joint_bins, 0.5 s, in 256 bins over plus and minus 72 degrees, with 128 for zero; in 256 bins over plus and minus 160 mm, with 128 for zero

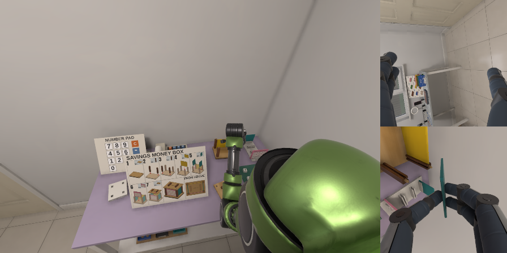R joints 43 15 114 -18 -109 -15, 469 -650 218, 53 -67 -52, 59 -15 79, 0, tips 0 -8 145, 12 8 146, -12 8 146. L joints 36 -7 135 0 -104 0, 446 487 201, 72 53 -44, -36 -26 -90, 126, tips 0 75 145, 12 -74 147, -12 -74 147. Torso joints 578. Base. Head -35 40. Camera 102 -50 834, 63 -44 -64, -57 -82 0

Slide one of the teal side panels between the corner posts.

116 137 119 98 138 54 0 128 128 128 128 128 128 128 128 128 128 128 128 128 128 128 255 128 128 128 128 128 128 128 128 128 128 128 128 128 128 128
